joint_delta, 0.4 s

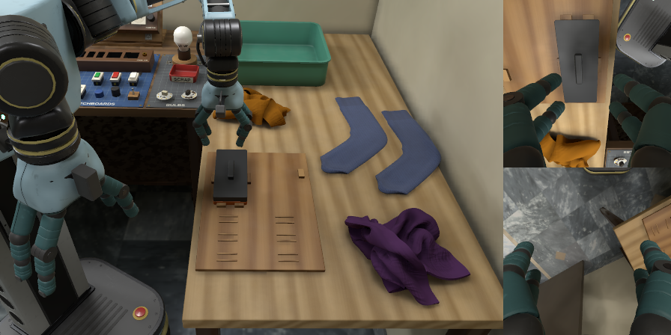R joints 122 43 -100 100 -65 98 147, 446 -163 294, 0 0 -100, 0 100 0, 112, tips 19 -66 131, 19 66 131, -19 66 131, -19 -66 131. L joints 118 76 -118 131 -86 85 -98, 364 272 138, 0 0 -100, -87 -49 0, 55, tips 19 36 131, 19 -35 131, -19 -35 131, -19 35 131. Torso joints 662. Base. Camera 775 -356 691, -36 67 -65, 87 50 3

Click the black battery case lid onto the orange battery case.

R500500500500500500500500 L541497555533573561540505t500502500i500497500m500497500r500503500 B500500500
